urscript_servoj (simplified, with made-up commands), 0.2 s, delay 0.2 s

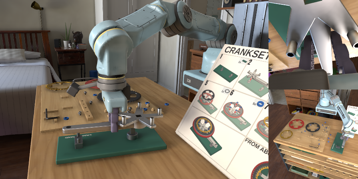R joints -25 75 21 34 -46 87 -163, 686 360 915, 0 1 -100, 11 99 1, 26. Torso joints 581. Base. Camera 822 866 1156, -34 -89 -29, -93 35 1
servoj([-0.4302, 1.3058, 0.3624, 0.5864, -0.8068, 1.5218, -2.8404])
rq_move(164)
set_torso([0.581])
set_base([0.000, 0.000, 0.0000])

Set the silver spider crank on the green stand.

servoj([-0.3854, 1.2620, 0.3754, 0.7111, -0.7879, 1.4324, -2.7975])
rq_move(255)
